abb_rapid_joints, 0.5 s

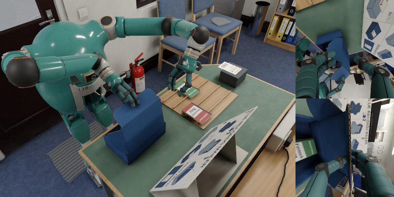R joints 120 39 -95 127 45 -91 120, 480 -4 238, 88 2 -47, 47 0 88, 0, tips 0 3 140, 12 16 150, -12 17 148. L joints 85 61 -50 75 -65 87 16, 548 177 239, 2 -57 -82, 94 -26 20, 44, tips 0 31 145, 12 -30 147, -12 -30 147. Torso joints 478. Base. Camera 971 -379 847, -53 49 -69, 70 71 -4
T_ROB_R: MoveAbsJ [120.0,39.1,-94.7,126.8,44.6,-90.8,119.7], vmax, fine, tool0;
T_ROB_R: g_MoveTo 0.0;
T_ROB_R: Set_thumb [0.0,2.8,139.9];
T_ROB_R: Set_index [11.5,16.5,149.7];
T_ROB_R: Set_middle [-11.5,16.7,148.3];
T_ROB_L: MoveAbsJ [84.5,60.9,-49.7,75.0,-65.0,86.6,16.4], vmax, fine, tool0;
T_ROB_L: g_MoveTo 44.1;
T_ROB_L: Set_thumb [0.0,31.2,145.2];
T_ROB_L: Set_index [11.5,-30.1,146.8];
T_ROB_L: Set_middle [-11.5,-29.8,146.7];
Set_torso [478.3];
Set_base [0.0,0.0,0.0];

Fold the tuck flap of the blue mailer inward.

T_ROB_R: MoveAbsJ [117.3,38.6,-94.3,124.8,48.0,-88.1,117.7], vmax, fine, tool0;
T_ROB_R: g_MoveTo 4.7;
T_ROB_R: Set_thumb [0.0,-1.4,139.9];
T_ROB_R: Set_index [11.5,21.3,149.2];
T_ROB_R: Set_middle [-11.5,21.6,148.1];
T_ROB_L: MoveAbsJ [84.4,61.2,-49.6,76.1,-64.9,86.3,17.1], vmax, fine, tool0;
T_ROB_L: g_MoveTo 43.8;
T_ROB_L: Set_thumb [0.0,31.3,145.2];
T_ROB_L: Set_index [11.5,-30.3,146.7];
T_ROB_L: Set_middle [-11.5,-30.0,146.7];
Set_base [-0.2,0.1,0.0];
